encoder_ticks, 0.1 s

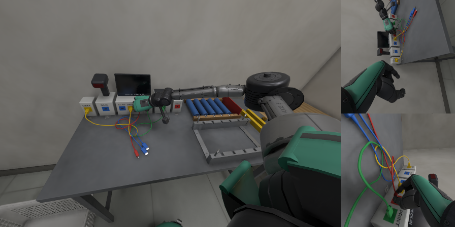R joints 109 61 -119 98 76 -14 -42, 638 -243 858, 68 -19 -70, 26 97 -1, 0, tips 16 40 124, 15 64 128, 7 45 63, -10 43 56, -22 42 51. L joints 75 79 -62 123 79 -44 -43, 535 232 970, 62 17 -77, -26 97 0, 19, tips 15 -23 124, 15 -71 126, 6 -44 74, -10 -40 66, -21 -39 59. Torso joints 204. Base. Head -36 31. Camera 150 -53 1262, 59 -50 -63, -58 -81 10
3283,2743,696,3166,2912,1894,1566,0,16,40,124,15,64,128,7,45,63,-10,43,56,-22,42,51,2905,2950,1347,3449,2950,1545,1562,19,15,-23,124,15,-71,126,6,-44,74,-10,-40,66,-21,-39,59,204,0,0,2048,1638,2403

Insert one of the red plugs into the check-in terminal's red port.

3260,2760,741,3203,2762,1846,1725,0,16,39,124,14,65,128,7,45,63,-10,43,56,-21,42,51,2905,2951,1347,3450,2950,1545,1562,19,15,-23,124,15,-71,126,6,-44,74,-10,-40,66,-21,-39,59,204,0,0,2048,1639,2403
